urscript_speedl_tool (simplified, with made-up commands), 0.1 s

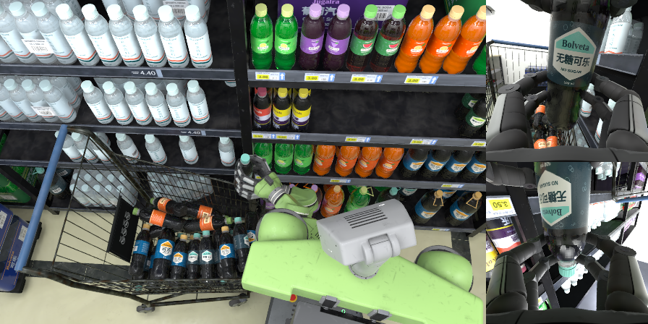R -62 1302 677, -66 2 76, -75 -10 -65, 54, tips 18 -36 146, 18 34 146, -18 19 146, -18 -20 146. L -77 1421 679, -94 -15 32, 33 -8 94, 56, tips 18 38 146, 18 -34 146, -18 -38 146, -18 33 146. Base. Camera 2432, -5 88 47, 100 5 0

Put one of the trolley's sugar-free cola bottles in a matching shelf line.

right: speedl(in_tool([0.000, 0.000, 0.000, 0.00, 0.00, 0.00]), a=5)
right: rq_move(178)
right: set_thumb([0.000, 0.000, 0.000])
right: set_index([0.000, 0.000, 0.000])
right: set_middle([0.000, 0.000, 0.000])
right: set_ring([0.000, -0.004, 0.019])
left: speedl(in_tool([-0.009, -0.007, -0.001, 0.00, 0.00, 0.00]), a=5)
left: rq_move(171)
left: set_thumb([-0.001, 0.033, 0.020])
left: set_index([0.010, -0.040, 0.030])
left: set_middle([0.000, -0.039, 0.033])
left: set_ring([0.000, 0.037, 0.039])
set_base([0.000, 0.000, 0.00])
